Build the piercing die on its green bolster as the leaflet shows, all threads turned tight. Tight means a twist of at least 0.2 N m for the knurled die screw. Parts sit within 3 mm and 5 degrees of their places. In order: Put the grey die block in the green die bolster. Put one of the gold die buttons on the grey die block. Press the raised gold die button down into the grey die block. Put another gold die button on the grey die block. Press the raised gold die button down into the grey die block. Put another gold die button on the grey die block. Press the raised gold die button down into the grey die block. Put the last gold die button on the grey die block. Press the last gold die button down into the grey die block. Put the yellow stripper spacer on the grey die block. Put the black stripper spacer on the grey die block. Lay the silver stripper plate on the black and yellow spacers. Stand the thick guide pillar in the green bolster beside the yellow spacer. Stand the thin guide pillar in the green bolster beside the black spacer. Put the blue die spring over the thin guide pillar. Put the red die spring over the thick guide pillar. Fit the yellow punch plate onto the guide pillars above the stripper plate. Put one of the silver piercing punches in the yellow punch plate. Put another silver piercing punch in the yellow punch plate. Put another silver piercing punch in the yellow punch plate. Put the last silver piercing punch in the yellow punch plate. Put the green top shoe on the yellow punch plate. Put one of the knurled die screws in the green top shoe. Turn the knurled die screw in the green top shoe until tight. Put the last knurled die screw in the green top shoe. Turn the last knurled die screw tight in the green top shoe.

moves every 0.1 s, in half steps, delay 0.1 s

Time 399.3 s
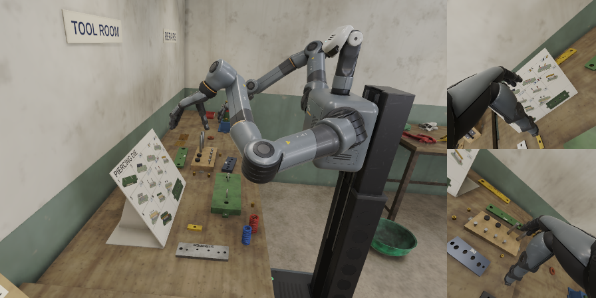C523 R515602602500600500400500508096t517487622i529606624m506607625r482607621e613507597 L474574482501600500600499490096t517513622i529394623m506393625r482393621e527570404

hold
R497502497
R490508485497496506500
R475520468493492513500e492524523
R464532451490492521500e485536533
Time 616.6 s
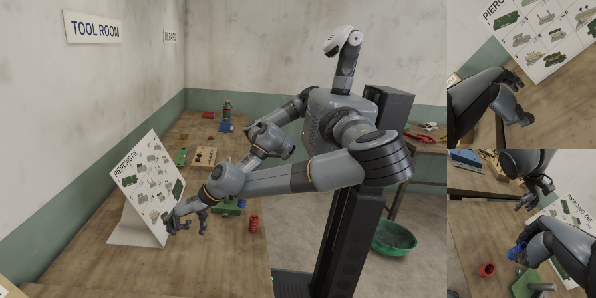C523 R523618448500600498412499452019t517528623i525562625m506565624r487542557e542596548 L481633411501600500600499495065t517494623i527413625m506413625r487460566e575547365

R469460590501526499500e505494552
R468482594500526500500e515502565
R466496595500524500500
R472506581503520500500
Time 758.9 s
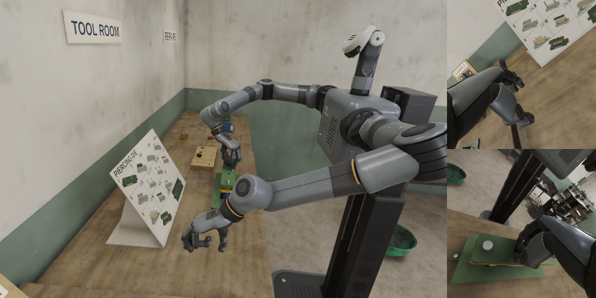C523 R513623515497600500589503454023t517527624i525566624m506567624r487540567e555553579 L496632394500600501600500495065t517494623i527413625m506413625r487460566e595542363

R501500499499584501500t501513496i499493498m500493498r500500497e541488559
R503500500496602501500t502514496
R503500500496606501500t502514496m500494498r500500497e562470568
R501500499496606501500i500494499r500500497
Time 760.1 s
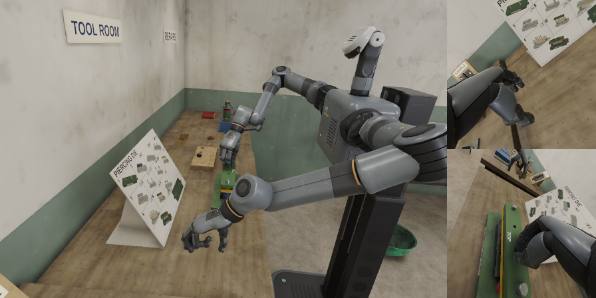C523 R514623514498600500442499419019t516529623i525564625m506565624r487541558e576539600 L496633394500600501600500495065t517494623i527413625m506413625r487460566e595543363

R500500497499570501500t502508498i500497499m500496498r500501499e500542508
R499500499499588501500t502506498r500501499
R497500497497604503500t502507498
R496500499497608503500t502509498i500495499m500495498e447544463
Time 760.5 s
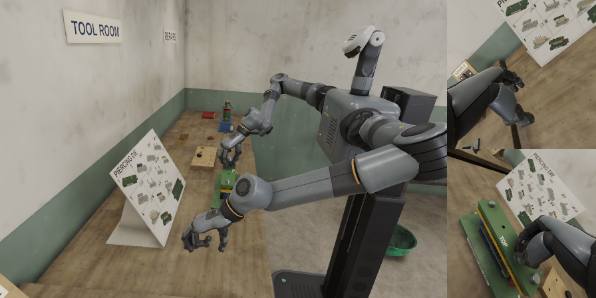C523 R514623513498600500407498464020t517529623i525565624m506566624r486543556e576548602 L496632394500600501600500495065t517494623i527413625m506413625r487460566e595542363

R496500499497608503500t502512497i499493498m500493498
R496500499499608501500t502513497e432534435
R496500501499608501500t502514497i499493498m500493498
R496500501500608500500e441536420
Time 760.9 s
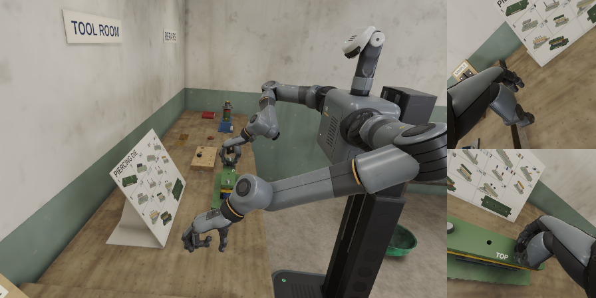C523 R513623513497600499409498541019t516528623i525564624m506565624r486543556e564557592 L496632394500600500600500495065t517494623i527413625m506413625r487460566e595542363

R499498501500584500500e457518436
R500498500503542500500t502512497i500495499m500495498
Rt502509498i500496499m500496498
Rt502507498i500497499
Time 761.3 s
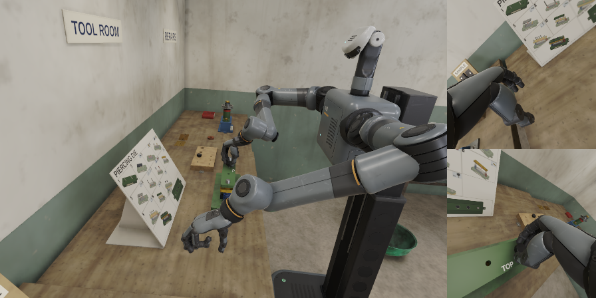C523 R513623513496600500438498579019t516529623i525564624m506565624r486543556e556561580 L496633394500600501600500495065t517494623i527413625m506413625r487460566e595542363

Rt502505499i500498499m500497499
R499500501500498500500t500503500i500499500m500499500
R497500500500492500500t500501500i500499500m500500501
R500500500501468499500t499500500i500501500m500501500
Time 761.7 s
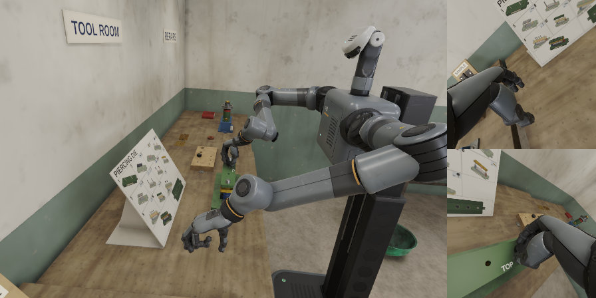C523 R513623513496600500437498578021t516527624i525565625m506565625r486543556e556561580 L496633394500600501600500495065t517494623i527413625m506413625r487460566e595542363

R500500500501430499500t500499500i500502500m500502500e531468549
R501500501503404500500t500498500i500503500m500502499
R504500501503394500500t500497500i500503500m500503500
R504500501504392499500m500502500e565462565
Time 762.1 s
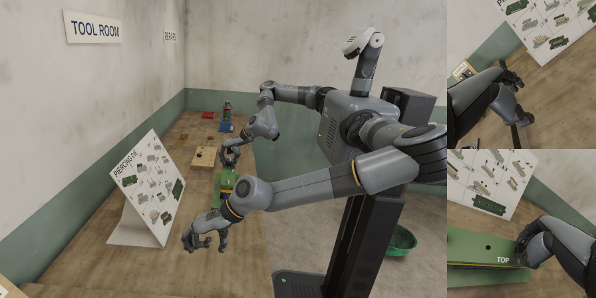C523 R513623513496600500410497544025t517525624i525566625m506567625r486543556e561556588 L496633394500600501600500495065t517494623i527413625m506413625r487460566e596543363

R504500501503392500500
R503500500501392499500i500501500r500499504
R503502500501392499500i500501500r500499505e544456529
R501498501501404499500i500501500r500499505
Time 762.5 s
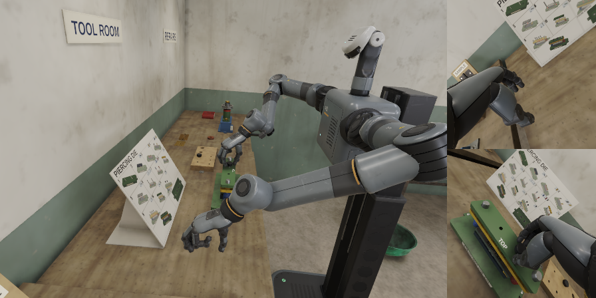C523 R514623513497600501410498457028t516524624i525568625m506569625r487542558e574549601 L496633394500600501600500495065t517494623i527413625m506413625r487460566e595543363

R501498501500426500500r500499505
R500498500500442500500r500499505
R499500501501446499500r500499504
R497500503503448500500
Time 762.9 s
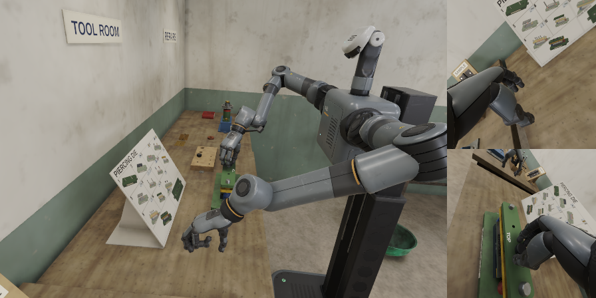C523 R514623513496600501440498420029t516524624i526569625m506569625r487541564e576539600 L496633394500600501600500495065t517494623i527413625m506413625r487460566e595542363

R499498501501452501500r500500501e484484482
R501498501503452500500r500500501e492528503
R504500501501450499500e490550507
R503500503501444499500e484556502
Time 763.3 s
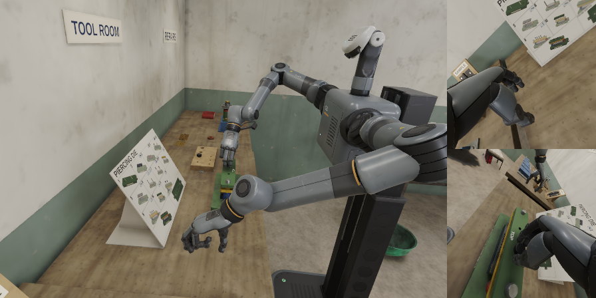C523 R514623514495600501477500403029t516524624i526569625m506569625r487540566e573535597 L496633394500600501600500495065t517494623i527413625m506413625r487460566e595542363

R501502501504424499500
R500500500504404499500
R499500499503394497500
R499500501504394499500e438528435
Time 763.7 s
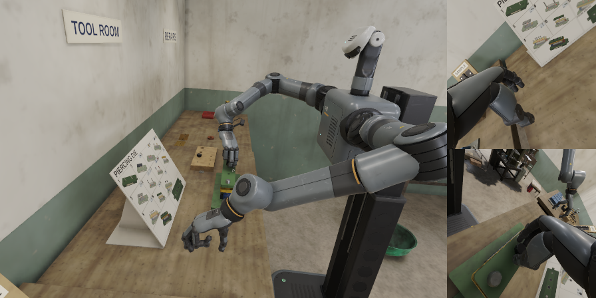C523 R514623514495600501527502404029t516524624i526569625m506569625r487540567e567547594 L496632395500600500600500495065t517494623i527413625m506413625r487460566e595542363

R500500503504394499500
R500498503506402500500
R499502501503440500500e471508455
hold
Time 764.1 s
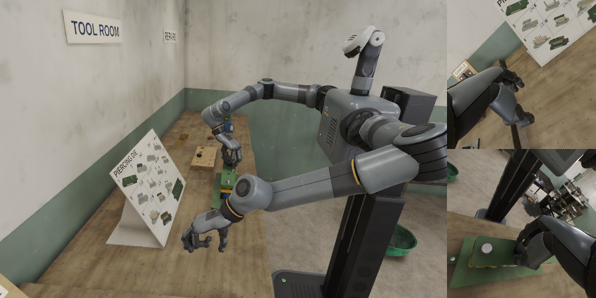C523 R514623514496600499589503454029t516524624i526569625m506569625r487540567e556552580 L496633394500600501600500495065t517494623i527413625m506413625r487460566e595542363

hold
hold
R501500501501500501500
R500500500t501502500m500499500
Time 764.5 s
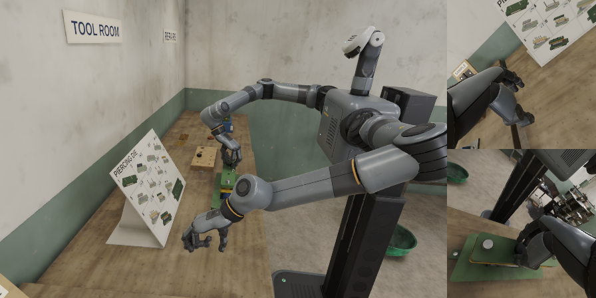C523 R514623515496600499590503457029t516524624i526569625m506569625r487540567e554552578 L496632395500600500600500495065t517494623i527413625m506413625r487460566e595542363

Ri500498500
R500500503500504500500t501506499m500498499r500500499
R500500503500506500500t500503500i500498500m500497500r500499500
R501500501500508500500m500499500r500500499
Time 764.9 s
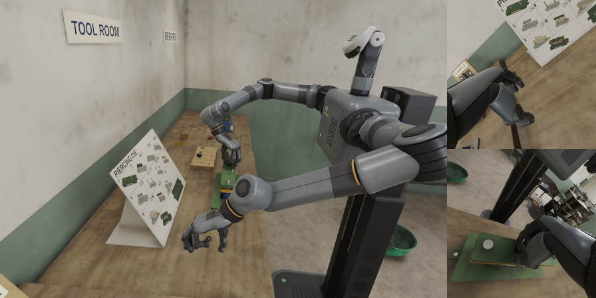C523 R514623515496600500590504456026t517526624i525568625m506568624r487540567e555552579 L496633394500600501600500495065t517494623i527413625m506413625r487460566e595542363

R501500499500534500500t500507498i500497499m500497499r500500498
R501500499499572499500t501514496i500494498m500494498r500500497e532490548
R503500500496598499500t501515496m500494498r500500497
R506500500494606500500t502514496i500494499m500493498r500500497e559470568
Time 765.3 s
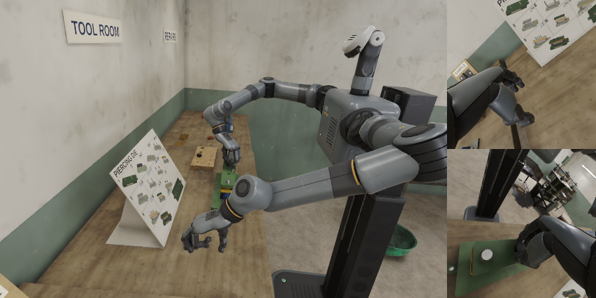C523 R513623514496600501574504433020t516529623i525566624m506566624r487540565e558551584 L496633394500600501600500495065t517494623i527413625m506413625r487460566e595542363

R504498499496604501500r500500497
R503500497497604500500r500500497
R500500497496592499500r500500497e544458532
R501500499494572500500e530446512
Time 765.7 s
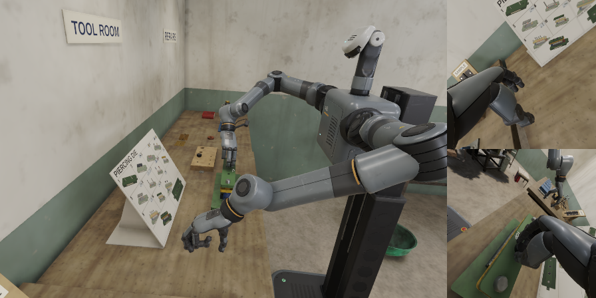C523 R514623514497600501497501400019t516530623i525565624m506566624r487540560e570544596 L496633394500600501600500495065t517494623i527413625m506413625r487460566e595542363

R500500500497558500500r500501498
R499500499499554501500
R500500497499554501500
R500500497497554500500r500501499
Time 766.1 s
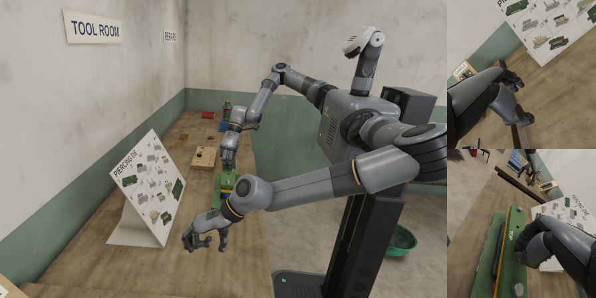C523 R514623514497600500455499411019t516530623i525565624m506565624r487541558e574535598 L496633394500600501600500495065t517494623i527413625m506413625r487460566e595543363

R500500497497554500500
R500500497497556500500
R499500496497568500500t503512497r500501499
R497500497497588500500e484548496
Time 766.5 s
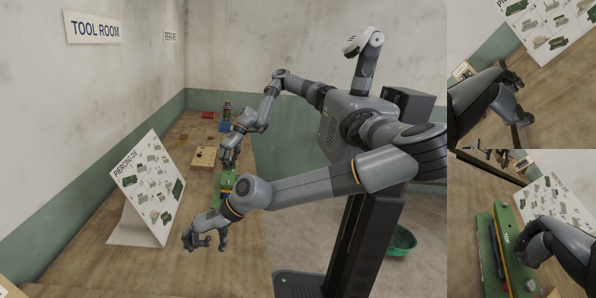C523 R514623514498600499427498431019t516530623i525565624m506566624r487542557e577542602 L496632395500600500600500495065t517494623i527413625m506413625r487460566e595543363

R496500499496602501500
R496500499496608501500e447538460
R496500499497610500500
R494500500499608499500e430534432
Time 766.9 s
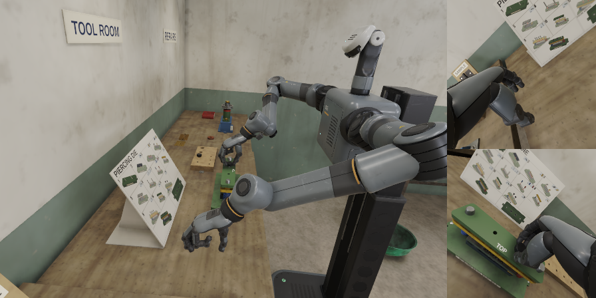C523 R514623513497600497400497504019t516529623i525565624m506565624r486543557e571552598 L496632395500600500600500495065t517494623i527413625m506413625r487460566e595542363

R494500500499608499500t503512497m500495498
R496500501500608500500t503511497e442538425
R497500503500580500500i500496499
R499498501501538499500
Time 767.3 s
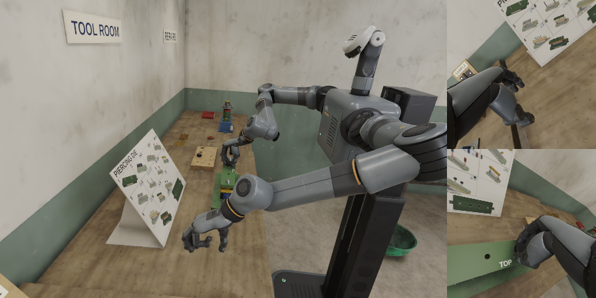C523 R513624513496600497431499573019t517529623i525565624m506565624r486543557e558559584 L496632394500600501600500495065t517494623i527413625m506413625r487460566e595542363

R499498501
hold
hold
R496498501503498500500t501505499i500498499m500498499
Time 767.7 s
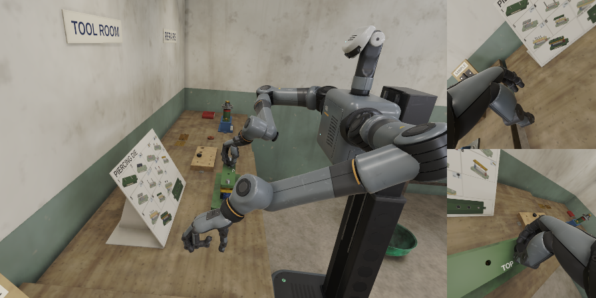C523 R513623513496600497438500578019t517529623i525565624m506565624r486543557e556561581 L496632394500600500600500495065t517494623i527413625m506413625r487460566e595542363

R496498501501492501500t499500500i500501500m500501500
R497498503501466501500t500499500
R499500501503430500500t500499500i500502500m500502500
R500500503503408500500t501499500i500503500m500502500e546464564
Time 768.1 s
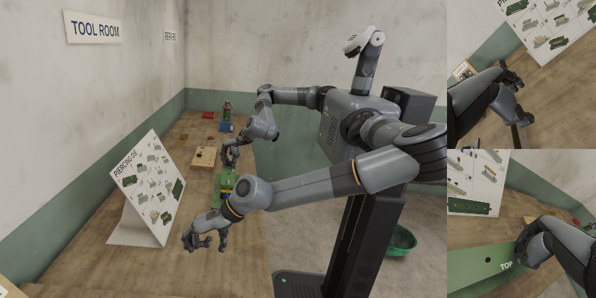C523 R513623513495600498425498566023t516526623i525565624m506566624r486543557e557560583 L496633394500600501600500495065t517494623i527413625m506413625r487460566e595542363

R503500503504398501500
R504500504504398501500
R504500504504398501500t499500499e566464558
R503500503503398503500
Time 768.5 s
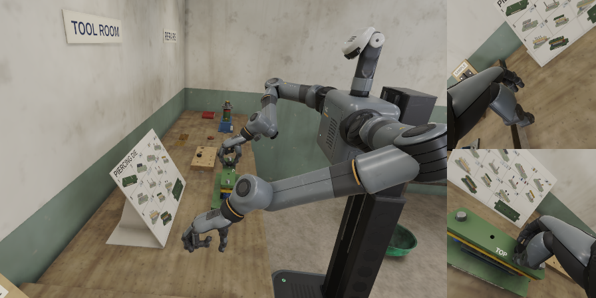C523 R513623513496600498400496499026t517525623i525568624m506568624r486543557e569554596 L496632394500600501600500495065t517494623i527413625m506413625r487460566e596543363

R501500501503398503500
R500502503501408501500r500499502
R499500504501420501500t500499500i500501500m500501500r500499505e507444496
R499500504501430501500t500499501r500499505
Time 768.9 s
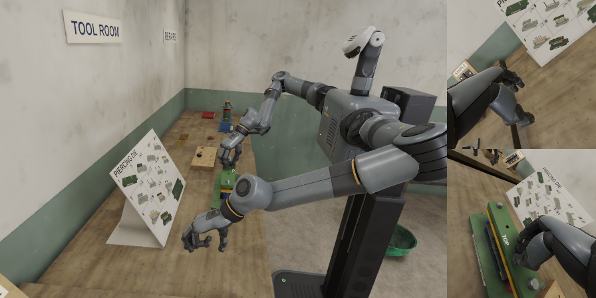C523 R514624513496600497424495435027t517525623i525568624m506568624r487542558e578545603 L496633395500600501600500495065t517494623i527413625m506413625r487460566e595542363

R499498501501440501500r500499506
R499496501501452501500r500499505e478436465
R497498503501460501500r500499504e481466473
R500500503503462500500e489510495
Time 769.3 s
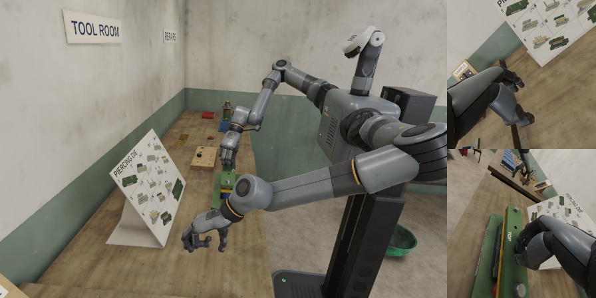C523 R514623514495600497457495410028t517524624i526569624m506569624r487541565e575531597 L496632394500600501600500495065t517494623i527413625m506413625r487460566e595542363

R503502500503462500500r500500501e495544511
R503502503503452500500r500500501e492566514
R503500503503432500500
R501498501501416501500
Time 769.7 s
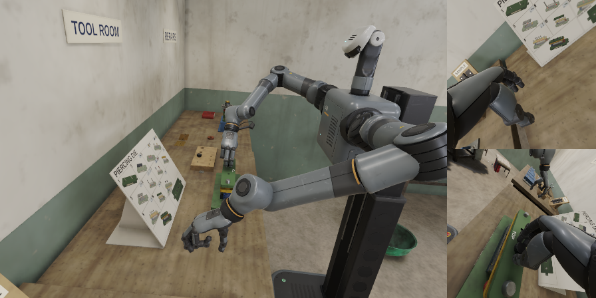C523 R514624514495600498489497401029t517524624i526569624m506569624r487540566e573538598 L496632395500600500600500495065t517494623i527413625m506413625r487460566e595542363

R499500499501406501500e454542464
R497500500504402501500
R499500501504400501500
R500500503504408501500e451516439
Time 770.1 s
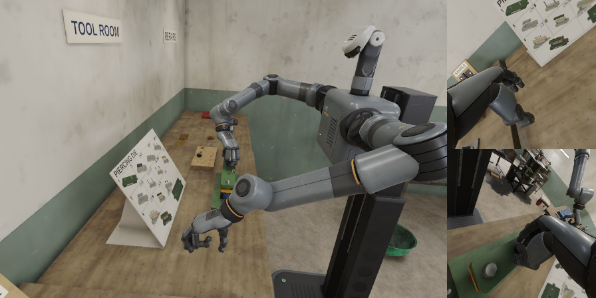C523 R514623514496600496547499412029t517524624i526569624m506569624r487540567e564548591 L496633394500600501600500495065t517494623i527413625m506413625r487460566e595542363

R499500501504444501500
R499500501
hold
hold
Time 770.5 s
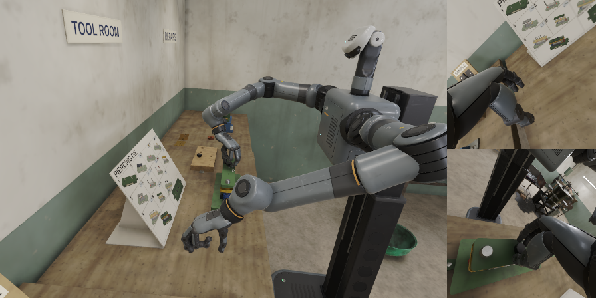C523 R514623514497600496580500440029t517524624i526569624m506569624r487540567e557551583 L496633394500600501600500495065t517494623i527413625m506413625r487460566e595542363

R500500500500500500500
Rt500501500i500501500
Rt500504500i500497500m500496500
R501500499500502500500
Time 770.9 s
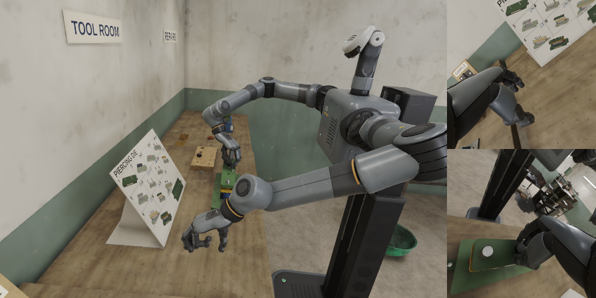C523 R514623515497600496580500439028t517525624i526569624m506569624r487540567e557551583 L496633394500600501600500495065t517494623i527413625m506413625r487460566e595542363

R501500499500506500500
R500500500500508500500i500501500m500501500
R500500500500534500500t501508498i500499500m500498499r500500498
R501500499499572499500t501514496i500496499m500495498r500500497
